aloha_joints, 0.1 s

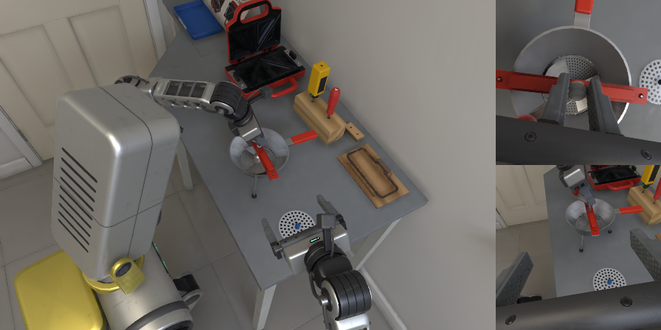R joints 52 42 -17 128 -82 78 -14, 374 -77 1150, 24 87 -43, 97 -19 16, 110. L joints 74 54 -61 113 -110 88 40, 495 211 998, 44 -11 -89, -25 -97 0, 21. Torso joints 383. Base. Camera 108 -298 1815, 31 46 -83, 84 -54 2
[1.300, 0.938, -1.072, 1.971, -1.920, 1.528, 0.695, 0.19, 0.909, 0.725, -0.289, 2.226, -1.431, 1.358, -0.247, 1.00, 0.383, 0.000, 0.000, 0.000]

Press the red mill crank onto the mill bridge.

[1.289, 0.942, -1.076, 1.976, -1.929, 1.518, 0.696, 0.00, 0.909, 0.725, -0.289, 2.226, -1.431, 1.358, -0.247, 1.00, 0.383, 0.000, 0.000, 0.000]
